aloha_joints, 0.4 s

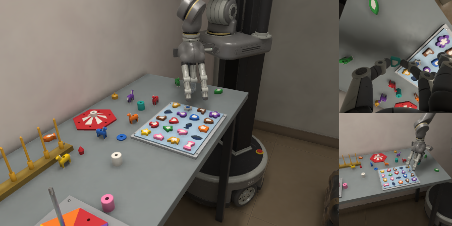R joints -19 20 20 126 -22 42 -33, 395 255 872, -1 0 -100, 35 93 0, 24, tips 0 -24 176, 30 112 167, 0 23 178, -30 111 167. Torso joints 705. Base. Camera 910 1042 1278, -41 -77 -49, -88 48 -2
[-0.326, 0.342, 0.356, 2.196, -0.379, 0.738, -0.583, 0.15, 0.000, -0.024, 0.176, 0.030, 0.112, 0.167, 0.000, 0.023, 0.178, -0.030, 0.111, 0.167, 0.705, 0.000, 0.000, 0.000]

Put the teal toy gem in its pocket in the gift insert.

[-0.435, 0.435, 0.206, 2.024, -0.343, 0.809, -0.098, 0.06, 0.000, -0.022, 0.175, 0.030, 0.111, 0.167, 0.000, 0.018, 0.176, -0.030, 0.111, 0.167, 0.705, 0.000, 0.000, 0.000]
